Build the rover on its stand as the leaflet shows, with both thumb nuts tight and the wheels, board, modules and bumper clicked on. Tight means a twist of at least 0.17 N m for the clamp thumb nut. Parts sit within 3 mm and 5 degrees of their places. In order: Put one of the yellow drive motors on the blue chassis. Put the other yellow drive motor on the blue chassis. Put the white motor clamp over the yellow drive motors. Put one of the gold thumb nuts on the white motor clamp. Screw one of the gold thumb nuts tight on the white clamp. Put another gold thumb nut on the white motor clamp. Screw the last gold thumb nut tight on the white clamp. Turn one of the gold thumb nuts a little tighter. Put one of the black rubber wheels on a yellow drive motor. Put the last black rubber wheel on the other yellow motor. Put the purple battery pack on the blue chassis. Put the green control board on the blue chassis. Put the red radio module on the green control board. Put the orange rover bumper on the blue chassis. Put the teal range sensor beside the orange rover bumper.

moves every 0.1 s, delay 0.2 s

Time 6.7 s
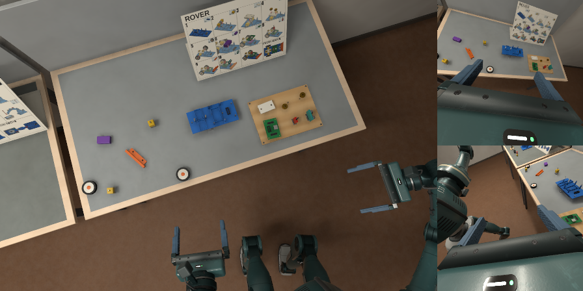C580 R602714254412543479479505598110e683740219 L489695231493557582599491514110e448711148

hold
R500497500 L500497500
R500490500e500491500 L500490500e500490499
R500483500e500483500 L500483500e500484501
R500481500e500480500 L500481500e500481501
R500485500e501484499 L500485500e499485502
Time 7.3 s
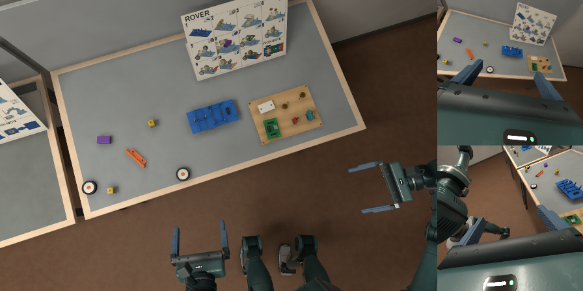C580 R602711254412543479479505598110e683738219 L489692231493557582599491514110e448709147

R500491500 L500491500e499492502
R500498500
hold
hold
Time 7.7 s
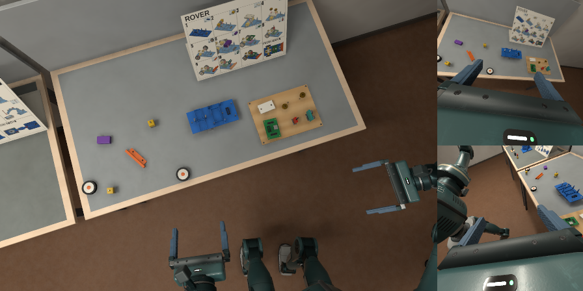C580 R602705253412543479479505598110e683731219 L489687231493557582599491514110e448703148

hold
hold
hold
L499498502502499499500
L498496506504498498500
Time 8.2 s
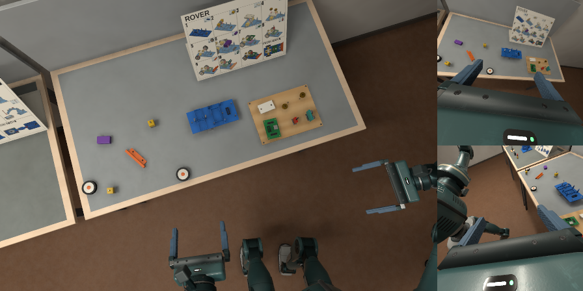C580 R602706254412543479479505598110e683731219 L489687231493557582599491514110e448703147

L497494509505497498500
L495492512507496497500
L494488514510495496500
L493486516512494495500
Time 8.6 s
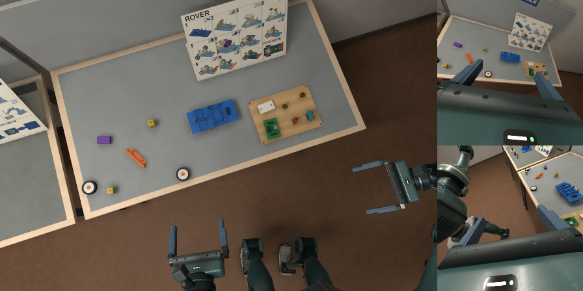C580 R602706254412543479479505598110e683731219 L488685233492552585598488517110e448703148

L492484518514494494500e500502501
L492481519516494494500e500502502
L491478519517495494500e499504502
L492476519519496494500e499505504
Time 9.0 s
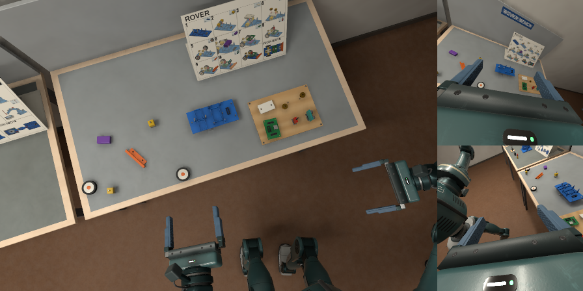C580 R602706254412543479479505598110e683731219 L484678242487534593594475522110e448704149

L493474518521497494500e499506504
L496473517522498494500e499506506
L499472515522501495500e499506505
L503472513522503496500e498507504
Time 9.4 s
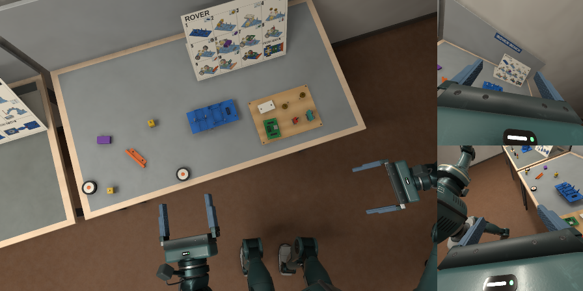C580 R602706254412543479479505598110e683731219 L482669249485510598591462518110e448705150

L507473510523505497500e499506505
L513477509522508499500e499506505
L519480507520511501500e499507506
L524485504518514503500e499507506
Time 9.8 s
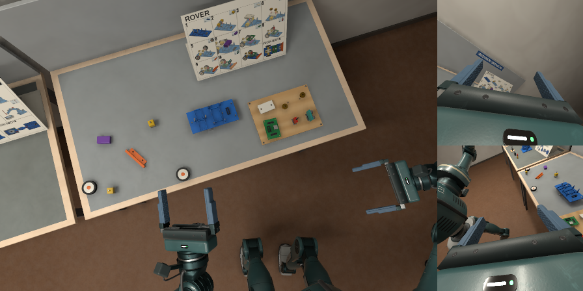C580 R602706254412543479479505598110e683731219 L483657254490479597589454499110e447707151

L529492502515516505500e499507505
L535499501512518507500e500506506
L539508501509519509500e500506506
L542518501505520511500e500506505
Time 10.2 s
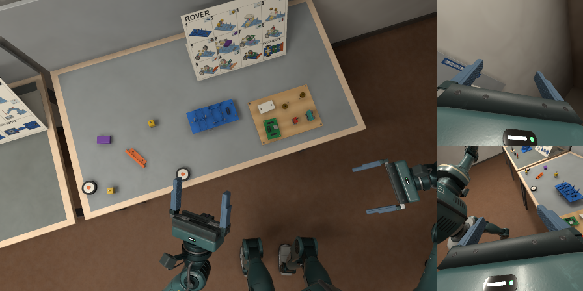C580 R602705254412543479479505598110e683731219 L495652255512456589587461469110e447710153

L543528500501520513500
L542537500497520515500
L540546500493519516500
L535555501489516517500
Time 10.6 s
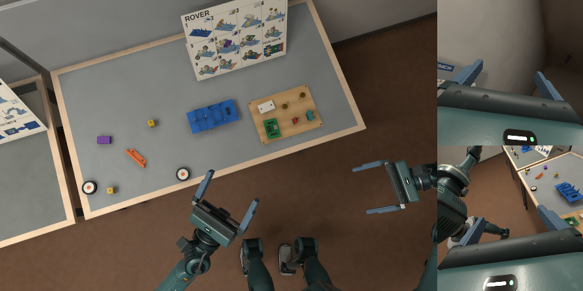C580 R602706254412543479479505598110e683731219 L513661255544456578579478443110e447712156

L530561500486514518500e500504503
L524566500484512519500e500507504
L517575502480509520500
L509574501480505520500
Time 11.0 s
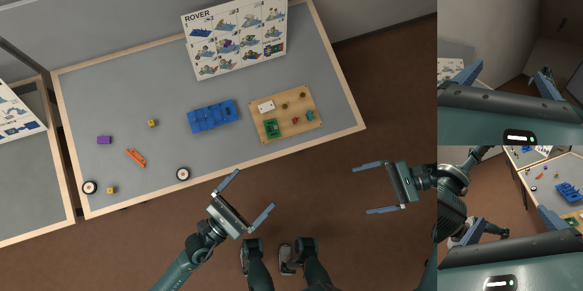C580 R602706253412543479479505598110e683731218 L528688255571487569567485428110e447716158

L501570500481502519500
L495568500481499519500
L489564500481497518500
L484559499483495517500
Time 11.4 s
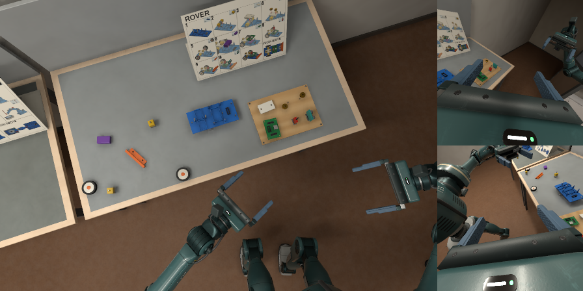C580 R602706254412543479479505598110e683731219 L530715256573522564568484428110e447717160

L480554499484493517500
L478548499486492516500
L476542499488491514500
L476537498490491513500
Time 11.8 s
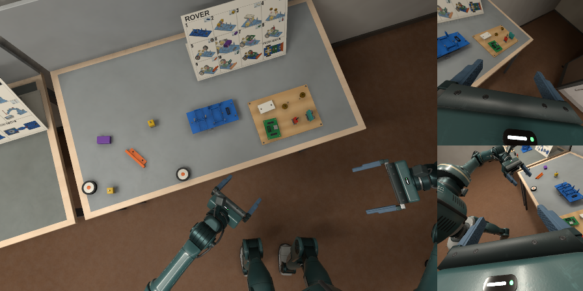C580 R602706254412543479479505598110e683731218 L523739255559554560577486438110e447720161

L478530498492491512500
L480525499493491511500
L482520499494492509500e500501504
L484515499495493507500
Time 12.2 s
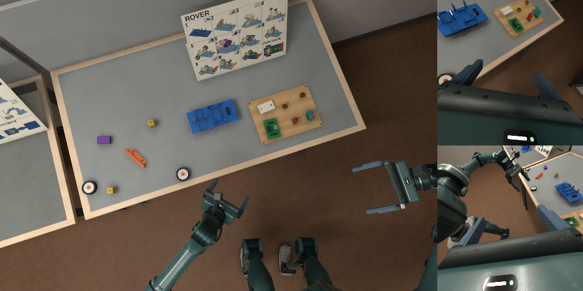C580 R602706254412543479479505598110e683731218 L513754255539571558587493450110e447721162

L487510499497495506500
L491508499498497504500
L495505499499498502500
hold
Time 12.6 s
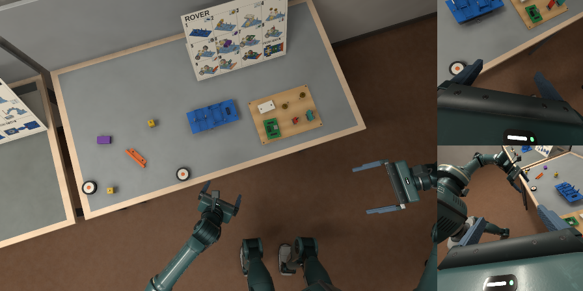C580 R602705254412543479479505598110e683731219 L507760254526578556591499458110e447722163

hold
hold
L492501500498496500460
L482503501496491500460
L472506501494485500460
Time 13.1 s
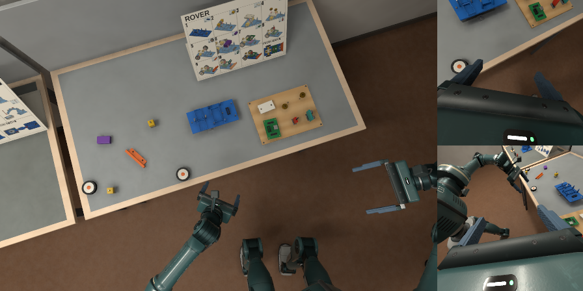C580 R602706254412543479479505598110e683731219 L506761254525579556592500460110e447722163

L464508501492481501460
L453509501491475501460
L445510501491470502500
L440511500491467503500
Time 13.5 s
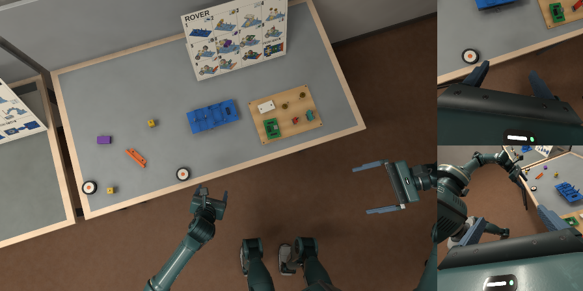C580 R602706254412543479479505598110e683731219 L495764255513584553598498479081e447721162

L439511500493466503500
L439511500495465504500
L440511499497465506500
L439510499499465507500
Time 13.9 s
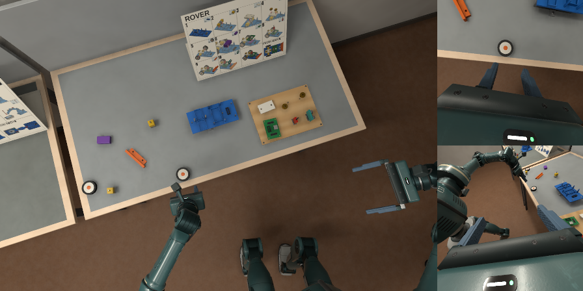C580 R602706254412543479479505598110e683731219 L471768255488590543597501525050e447721162

L439510500500466508500
L439509500502466510500
L440509499504466511500e505512517
L440509499506467512500
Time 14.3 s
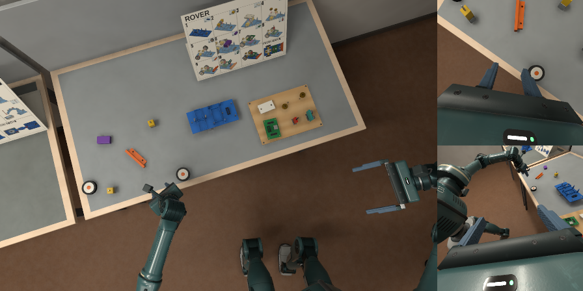C580 R602706254412543479479505598110e683731219 L445773255462588527571510569050e448726167

L440508499507469513500
L444508500508471514500
L448508500509474514500
L457508500508479513500
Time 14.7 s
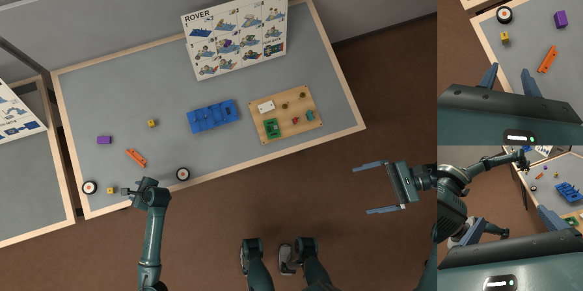C580 R602706254412543479479505598110e683731219 L419776255439579509529512595050e451732175

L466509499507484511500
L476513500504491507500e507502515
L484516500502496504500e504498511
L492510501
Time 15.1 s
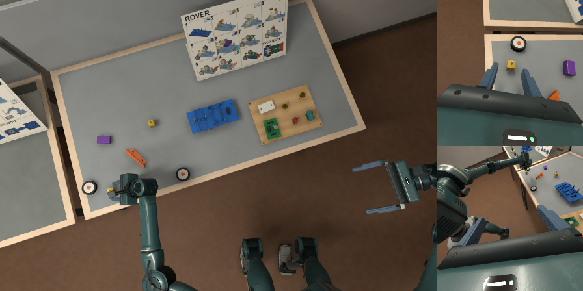C580 R602706254412543479479505598110e683731219 L400780255426567494495502600050e456737184

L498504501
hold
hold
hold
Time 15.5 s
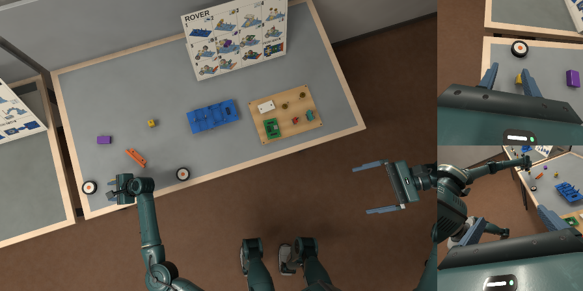C580 R602706254412543479479505598110e683731219 L395784255424564493491500600050e457737187

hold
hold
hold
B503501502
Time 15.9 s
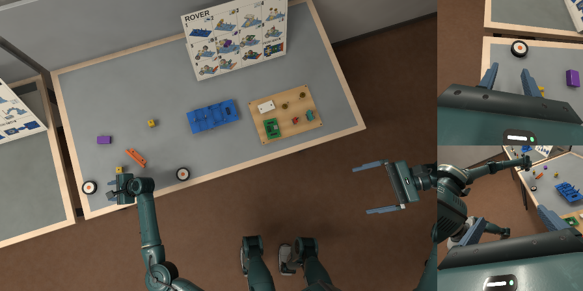C580 R602706254412543479479505598110e683731219 L395784255424564493491500600050e457737187

B510505508
B519510516
B529515524
B537520531
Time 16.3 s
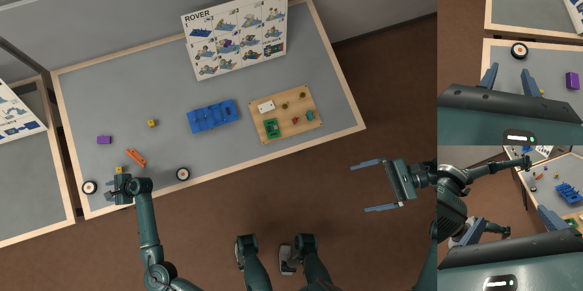C580 R600705256412542478478505597110e682731221 L393783254424564492490500599050e456737187

B544524537
B550527542
B555530546
B558532549
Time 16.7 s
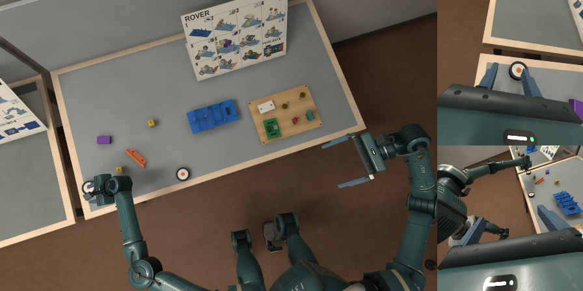C580 R579706274415543469468505595110e666731244 L373784252425564485480500598050e444737190

B559533551
B560534551
B559533550
B557532548
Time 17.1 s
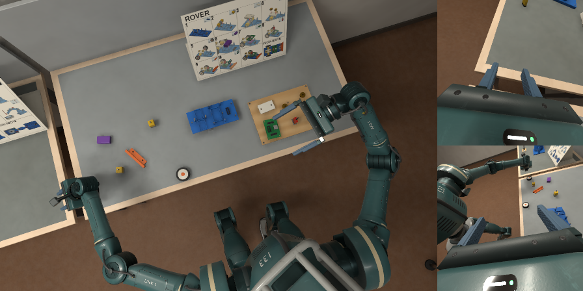C580 R544706296421543457455505589110e636731279 L344784244428564474466500594050e424737194

B553529545
B548526541
B542523536
B535519530
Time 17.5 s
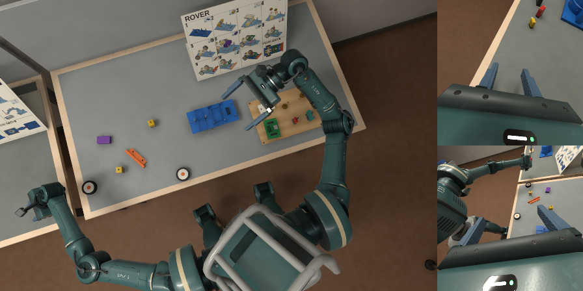C580 R509706313427543446443506582110e601731309 L318784233432564464453500588050e403737194

B527514522
B518509515
B509504508
hold
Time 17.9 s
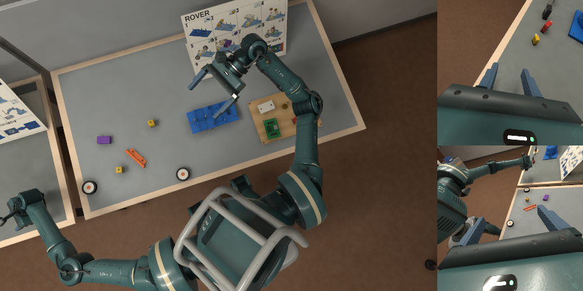C580 R487706320432543440436506577110e577731325 L303784225436564458446500584050e390737193

hold
hold
hold
hold
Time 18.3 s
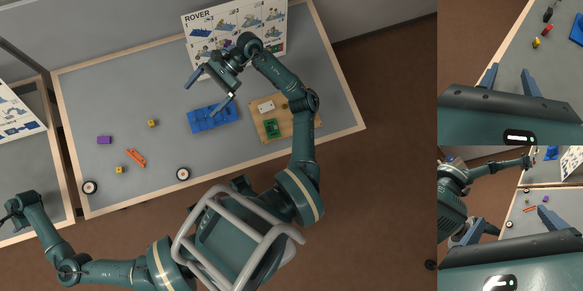C580 R486705320432543440435505576110e573731327 L303784224436564458445500584050e389737193

hold
L504500504500504498500
L509500510500508495500
L515500515500513492500
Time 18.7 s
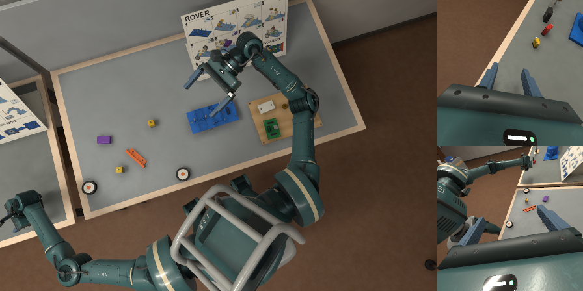C580 R485706320432543440435505576110e573731327 L303784224436565459447501585050e389737192

L519500520501517490500
L524499525501522489500
L528499529501526489500
L532499531502529491500
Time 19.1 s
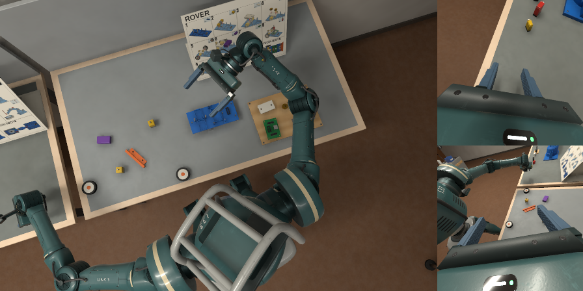C580 R485706320432543440435505576110e573731327 L311784233437574475470506595050e389734185

L534499531503531492500
L537498531503532494500
L540498530503532495500
L544498529503532496500
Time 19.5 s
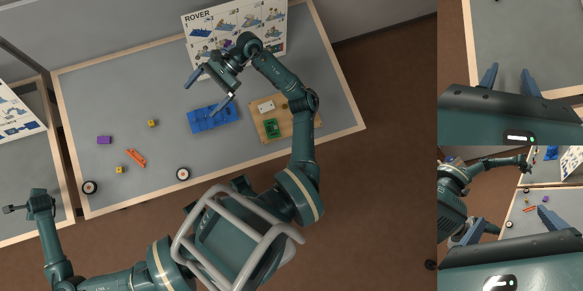C580 R485706320432543440435505576110e573731327 L324784244441581501509505599050e389730177

L546498528504533496500
L549498526504532497500
L551497524504531498500
L554497521505531500500
